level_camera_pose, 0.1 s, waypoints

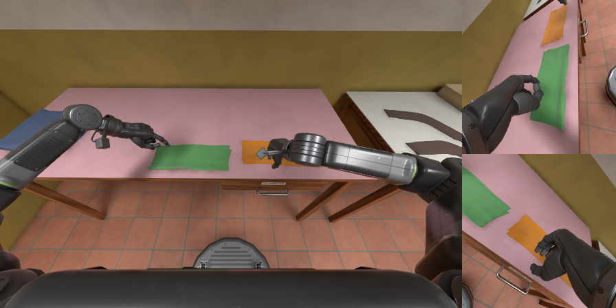R 159 480 331, 0 100 0, -8 0 100, 26, tips 15 26 124, 21 68 125, 4 68 125, -13 68 122, -27 70 109. L -313 472 382, -1 100 -1, -82 -1 -57, 0, tips 33 -78 94, 28 -110 122, 5 -40 64, -10 -38 58, -22 -38 55. Base. Head 0 52. Camera 1412, 0 80 61, 100 0 0
R540620333500600500492500600026t500500500i500500500m500500500r500500500l500500500 L422618345499600499418499443000t500500500i500500500m500500500r500500500l500500500 B500500500 E500500

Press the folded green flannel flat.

R540620333500600500492500600027i500501500m500501500 L422618345499600499417498444000t500501501m500500501l500500499 B498547500
